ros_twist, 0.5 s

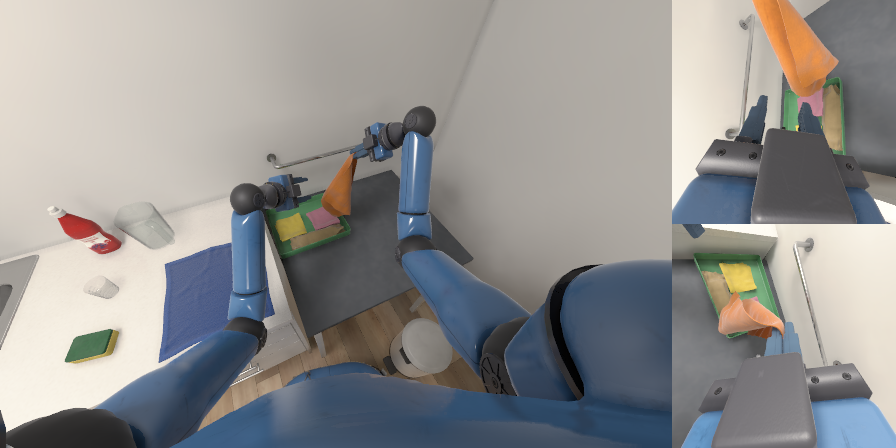R 698 -182 1204, 51 53 -67, 77 5 63, 5. L 635 -5 1140, 62 -58 -53, -68 -7 -73, 46. Base. Head -10 52. Camera 104 -13 1631, 60 -11 -79, -17 -98 0

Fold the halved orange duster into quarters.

right_twist: {linear: {x: 0.008, y: 0.001, z: 0.016}, angular: {x: -0.20, y: -0.04, z: -0.04}}
right_gripper: {position: 0.005}
left_twist: {linear: {x: -0.013, y: -0.019, z: -0.061}, angular: {x: -0.52, y: 0.27, z: 0.05}}
left_gripper: {position: 0.046}
cmd_vel: {linear: {x: 0.000, y: 0.000}, angular: {z: 0.000}}
head: {pan: 0.00, tilt: 0.00}
